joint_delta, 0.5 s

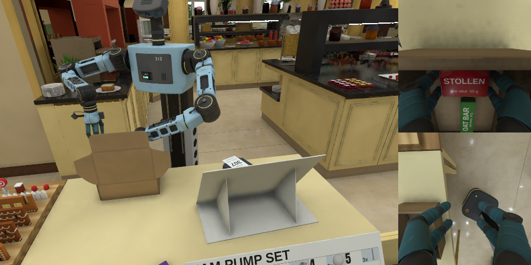R joints 64 65 -83 128 71 -84 -146, 361 -215 976, 0 0 -100, -87 -49 0, 47, tips 18 -32 131, 19 32 131, -19 31 131, -19 -31 131. L joints 57 27 -94 89 59 -72 -84, 415 81 826, 0 0 -100, 88 48 0, 79, tips 18 47 131, 19 -48 132, -19 -48 132, -19 48 132. Torso joints 810. Base. Camera 1149 645 1491, -83 -34 -44, -36 93 -3

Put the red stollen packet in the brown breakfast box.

R500500500500500500500499t500500500i500500500m500500500r500500500 L493495497489493510498503t500502500i500498500m500498500r500502500 B500500500
